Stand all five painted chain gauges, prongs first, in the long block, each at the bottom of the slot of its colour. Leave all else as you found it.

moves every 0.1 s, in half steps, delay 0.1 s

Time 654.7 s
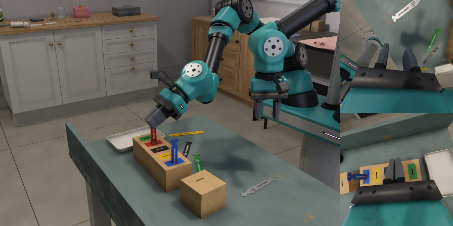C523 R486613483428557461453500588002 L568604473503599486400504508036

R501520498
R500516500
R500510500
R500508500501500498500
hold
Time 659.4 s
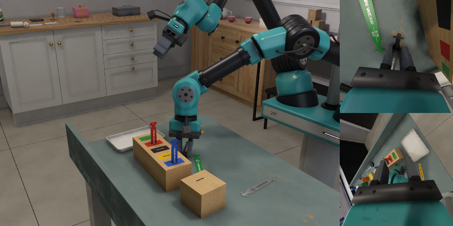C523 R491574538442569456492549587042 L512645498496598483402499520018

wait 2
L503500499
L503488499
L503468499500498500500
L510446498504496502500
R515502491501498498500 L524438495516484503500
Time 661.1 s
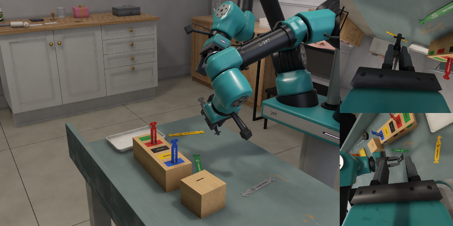C523 R529584513458575450471542586042 L535617497483573567413521455017

R497556453 L524472504529490500500
R481548470 L513482506513496499500
R485530480
R491516490
R495506496 L500500500
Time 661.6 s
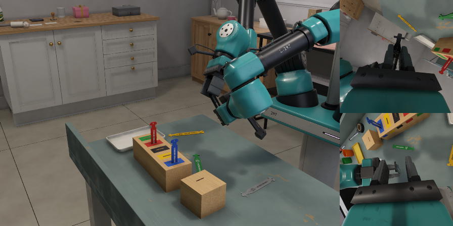C523 R531597501460577450468540586042 L541610498477554581418534454017

hold
hold
hold
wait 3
R499498502500500500460
R497496501501502498460
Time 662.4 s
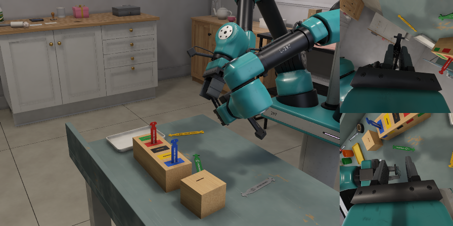C523 R530598500460577450468540586037 L541610498477554581418534454017

R498498499501502498464
hold
hold
hold
hold
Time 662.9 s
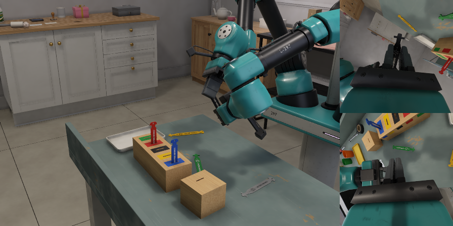C523 R530597500461577450469540586002 L541610498477554581418534454017

L500500500500500500519
hold
hold
hold
L502498496
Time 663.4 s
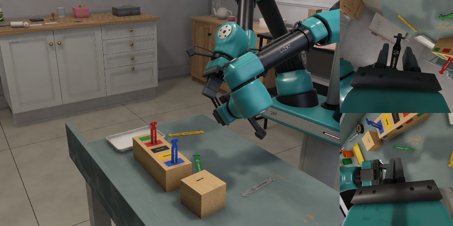C523 R530597500461577450469540586002 L541610498477554581418534454036

L512490477499496502500
R496498498501500503500 L527480455493494506500
R480496487499500506500 L542468449471502516500
R459494473500500509500 L550464456450514524500
R440492458505498518500 L550464467440524528500
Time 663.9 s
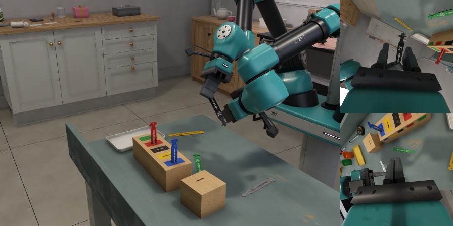C523 R527597498458576450468539586002 L548605489472563572416520450036

R426490450508496527500 L543472477438532527500
R419488446511494533500 L540474483436538526500
R417488446513494534500 L538474484437542524500
R417490446515496535500 L537472486439544523500
R418496448515496535500 L534472487442546522500
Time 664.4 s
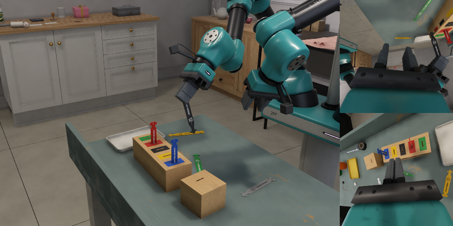C523 R507594484442568455456520588002 L560598483471588537405476482036

R427504452515498531500 L533474489444550519500
R435512458513500525500 L533474490445552520500
R459516473506500516500 L531474490451548518500
R480520487503500508500 L526474492457542514500
R493512497 L519482496470530509500
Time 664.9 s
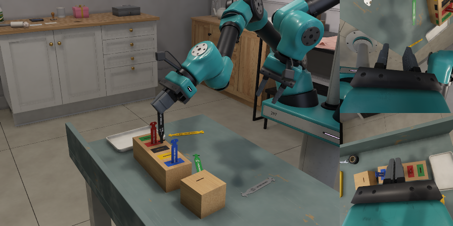C523 R491597474429559461453501588002 L569590480464593505416465541036

R498504499 L512490497485516504500
hold
hold
L500500500
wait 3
L500500500499500502500
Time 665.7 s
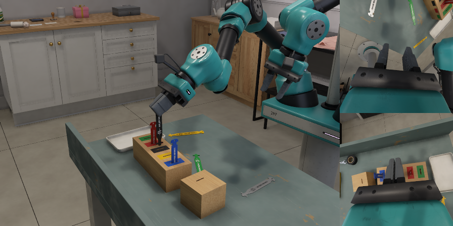C523 R490598474428558462453500588002 L571588479462592499422468553036

hold
L500500500500500500500
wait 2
R503506499
R503514499
R503514499
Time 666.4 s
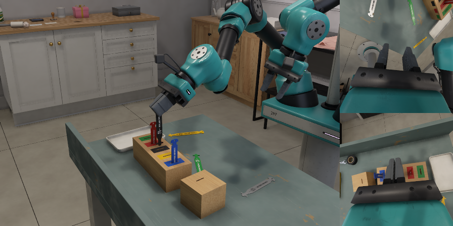C523 R491598474428558461453500588002 L571588479461592499422467553036

R500512500
R500512500
R500514500
R500514500
R500514500
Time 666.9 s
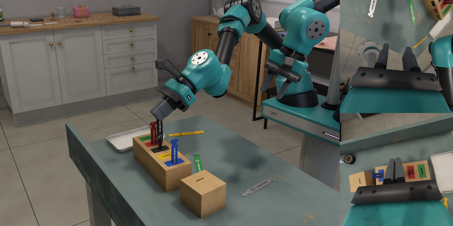C523 R491602474428558461452500588002 L571588479461592499422467553036

R500510500
hold
hold
hold
R500514500
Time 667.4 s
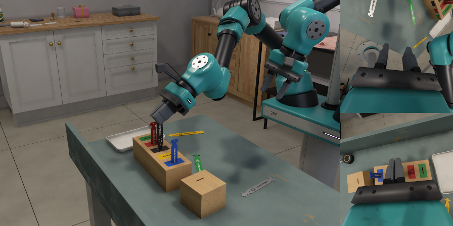C523 R491604474428558461453500588002 L571588479461592499422467553036

R500528500
R500538500
R500538500
R500536500
R502528501
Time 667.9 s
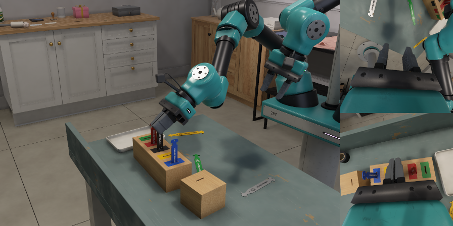C523 R491613474428558462453500588002 L571588479461592499422467553036

R502520501
R500516500
hold
hold
R500504500501500498520
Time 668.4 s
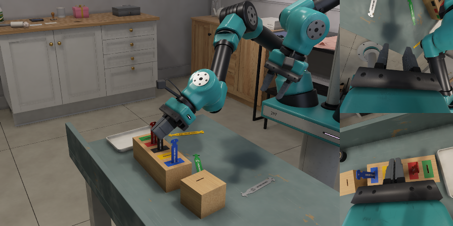C523 R491616474428558461453500588002 L571588479461592499422467553036

R500502500
R500498500500500500500
hold
hold
hold
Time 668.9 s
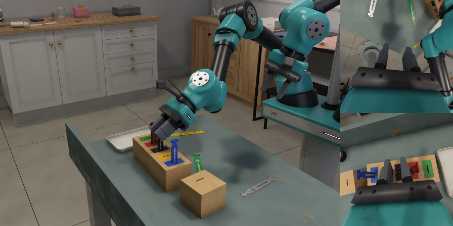C523 R491616474428558461453500588022 L571588479461592499422467553036

hold
hold
R518478508501498498514
R538460519500498496500
R552460525493510486500
R558480528484526471500
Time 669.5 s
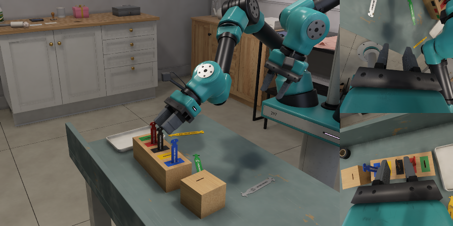C523 R496610477430560461453502588036 L571588479461592499422467553036

R550498525477542463500
R540516518473554457500
R533528515474558456500
R531530514474560456500
R529534513474562456500
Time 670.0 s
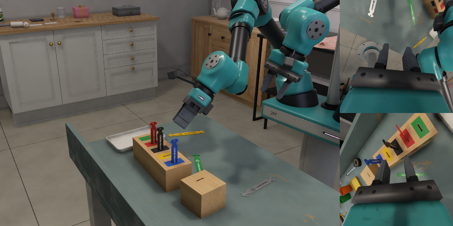C523 R509614483443578475508535593036 L571588479461592499422467553036

R528532510475562458500
R526534510477562457500
R525534509479562458500
R525534507480562456500
R525534507482560457500
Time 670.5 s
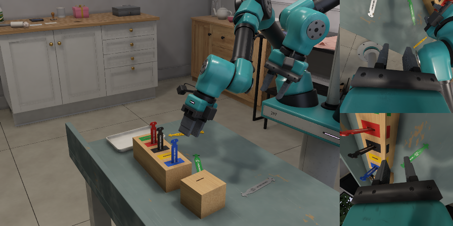C523 R515622485463592483566538565036 L571588479461592499422467553036

R525536507485560456500
R525538507485560454500
R524542506489556456500
R520544504493546462500
R514538502498526475500
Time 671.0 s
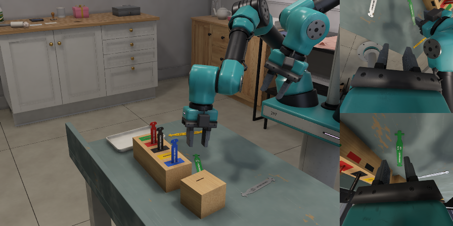C523 R522633487494598483599508514036 L571588479461592499422467553036

R507526503500510489500
R503516503
hold
R498500499500500500500
hold
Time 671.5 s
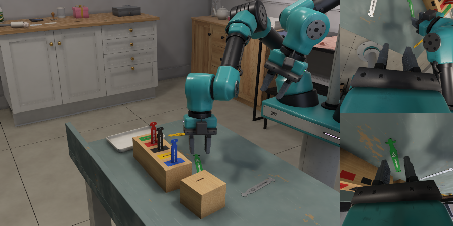C523 R524638487501598483600500506036 L571588479461592499422467553036

R500500500
R501502498
R495520491
R491538485
R494538489
R500528496
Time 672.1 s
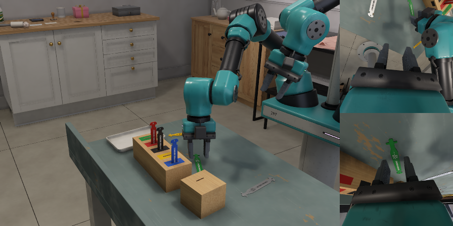C523 R523642485501598483600500506036 L571588479461592499422467553036

R500514500
R500506500
hold
hold
R501506498500500500464 L500500500500500500506
hold
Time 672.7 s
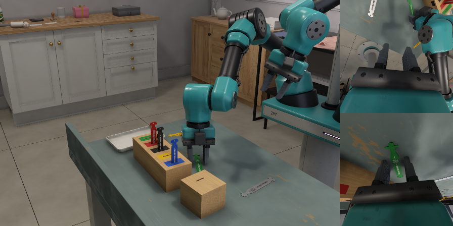C523 R523645485501598483600500506036 L571588479461592499422467553037

hold
R498504499
hold
hold
R500498500
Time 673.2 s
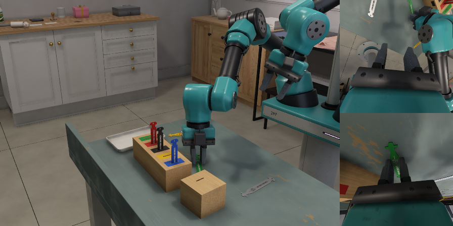C523 R523645485501599483600500506017 L571588479461592499422467553042

R500488500
R500466504498500499500
R505444513495500496500
R510432531487498481500 L487498510500502500500
R519430552477494459500 L464492526499506502500
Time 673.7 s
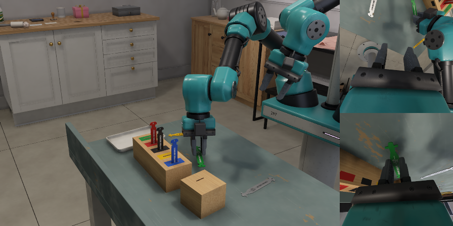C523 R524637487504598480600497506017 L571588480461592499422467553042

R524434563466492443500 L439488543498510505500
R528440560457492439500 L421486555495512507500
R525444557448494440500 L409488562496514505500
R522446554442498444500 L410490561498514505500
R522446554438502446500 L411500559498512505500
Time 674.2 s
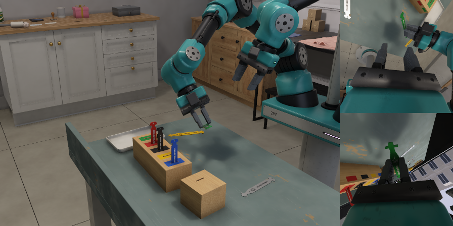C523 R530620502550570449586455522017 L551585493458591501429466562042

R519444552438508453500 L414520551498508504500
R514448543446512463500 L426540539499506502500
R511458529466508478500 L445554521
R509474515483504490500 L466554507
R505488504 L481540498
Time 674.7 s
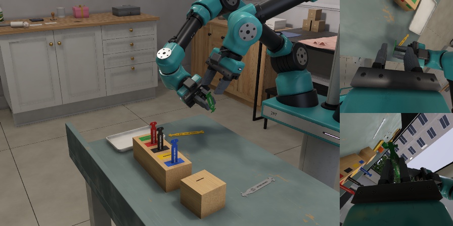C523 R535607513560522423572443540017 L531595503456590503434466567042

R501498503 L489522500
L496510498
hold
hold
hold
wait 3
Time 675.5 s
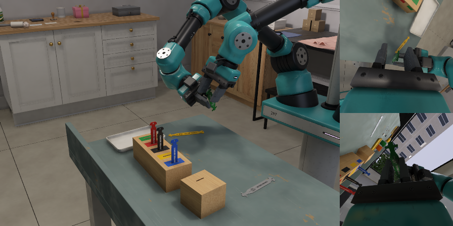C523 R535606513560521423571442540017 L530598503456590503434465567042

L497502503500500500460
L494502504501502503460
L497502503501502503463
hold
hold
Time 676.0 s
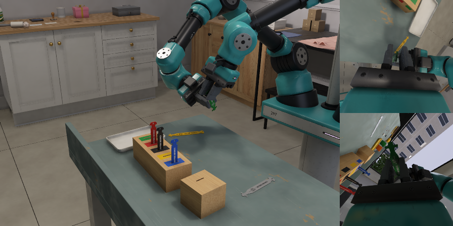C523 R535606513560521423571442540017 L529598503455589503435464567010

hold
hold
R500500500500500500519
hold
hold
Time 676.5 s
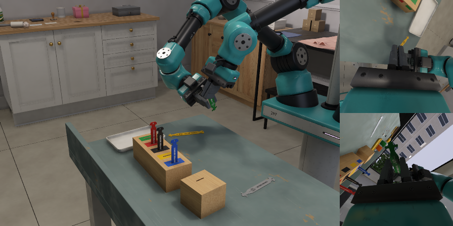C523 R535606513560521423571442540024 L529598503455589503435464567002

hold
R498500505
R485500528503504497500
R472504553513508495500 L502498496498500499500
R467512564540510494500 L513496480495498498500
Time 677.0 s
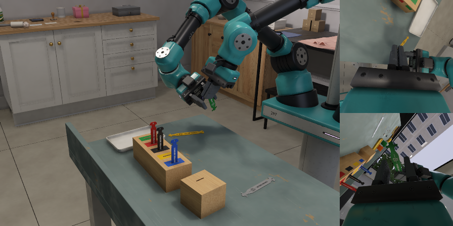C523 R532607520558524422571439535036 L529598503455589503435465567002

R474518563567512492500 L520494459487498499500
R479518556579518494500 L498492440472498503500
R484520546581522499500 L466490434457502507500
R486518537579528504500 L438490448456506511500
R486516536575534509500 L418488468458510516500
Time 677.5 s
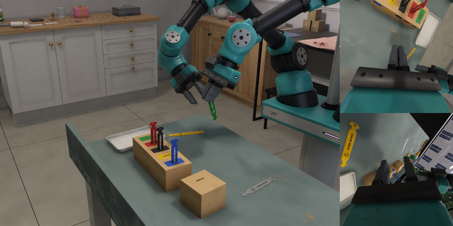C523 R527612533550565442570431482036 L527596490453586482436480574002

R486516536568540515500 L402492489461512518500
R485514533561544520500 L395492504465516520500
R485512533555548524500 L390496517469516521500
R486512531546548529500 L392500522475516522500
R486512531536548531500 L399506525480514520500
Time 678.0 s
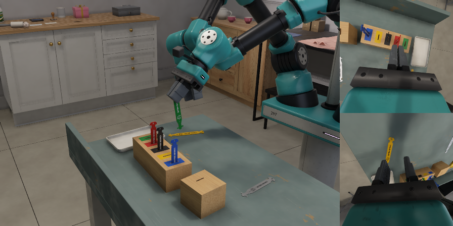C523 R522616543519595476558469424036 L500594489437568463447497585002

R488510527527546534500 L408512520486510516500
R489508526517544531500 L429516512491506511500
R489508524509542530500 L455518504495502507500
R493506521503530523500 L478512499498500504500
R497504512501518513500
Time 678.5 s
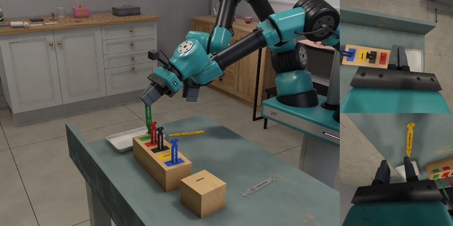C523 R519618550485599493525497403036 L481598492428558461453500588002

R498502505 L498500499
R499500502499502502500
hold
L500500500
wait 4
L499504502
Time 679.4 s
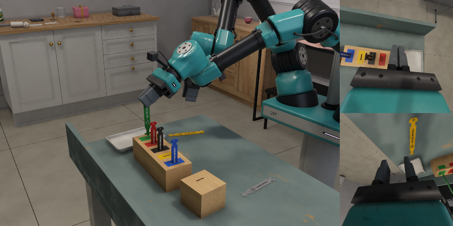C523 R518619551481598494520498402036 L481598492428558461453500588002

L499508502499498502500
L499510502
L500510500
L500512500
L501514498
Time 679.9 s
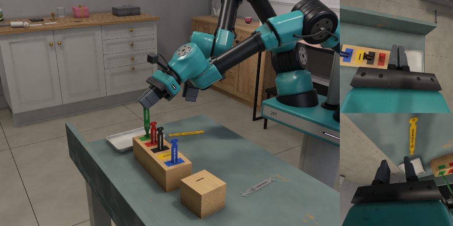C523 R518619551481598494520498402036 L481601493428557461452500588002

L500516500
L500516500
L500510500
hold
hold
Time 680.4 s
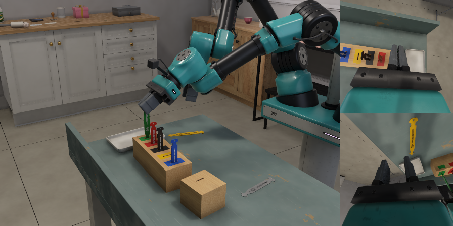C523 R518619551481598494520498402036 L481604492428557461452500588002

L500516500
L500530500
L500538500
L500536500
L500534500
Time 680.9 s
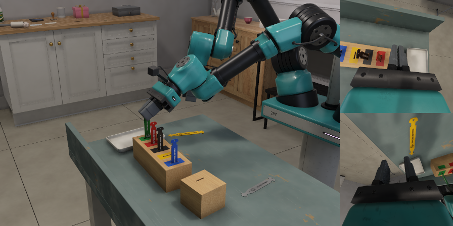C523 R518619551481598494520498402036 L481610493428557460452500588002

L500528500
L500522500
L500516500
hold
hold
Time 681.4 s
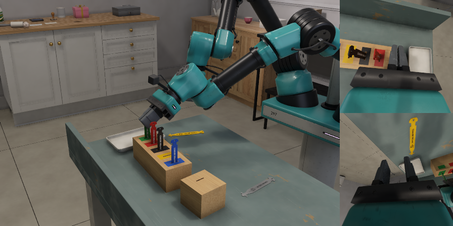C523 R518619551481598494520498402036 L481616492428557460452500588002

L500504500501502498520
L500500500
L500498500500500500500
hold
hold
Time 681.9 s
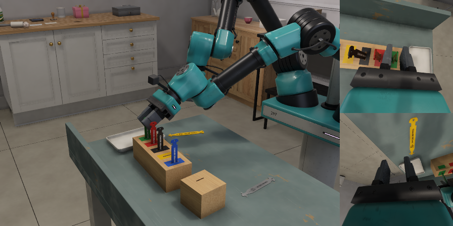C523 R518619551481598494520498402036 L481616492428557461452500588022

hold
hold
hold
hold
L518476508501502498520
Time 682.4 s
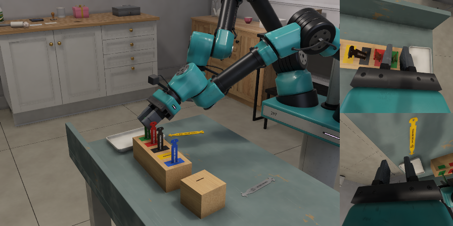C523 R518619551481598494520498402036 L481616492428557461452500588022

L540448518
L562428519
R499504497 L575424514
R495518487501500498500 L585418505499494502500
R489534471503500499500 L590422498500490504500
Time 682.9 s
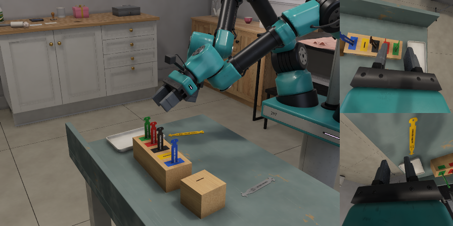C523 R518620550481598494520498402036 L498597496428557460452500588042

R485548456503500499500 L590426494499486506500
R481558448503500497500 L592424490500484509500
R481560450 L585432490500484511500
R483552453 L578440487499486513500
R489538467500498500500 L554458491499490508500
